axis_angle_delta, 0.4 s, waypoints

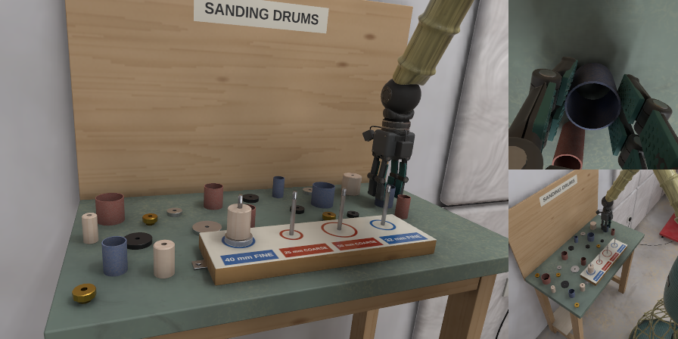R 602 -601 903, 0 0 -100, -40 -91 0, 41. Camera 198 245 1180, 69 -67 -27, -68 -73 5

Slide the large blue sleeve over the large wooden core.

position: 1.7 14.1 5.6; rotation: 0.37 -0.92 0.15 0.1; gripper: 3.7
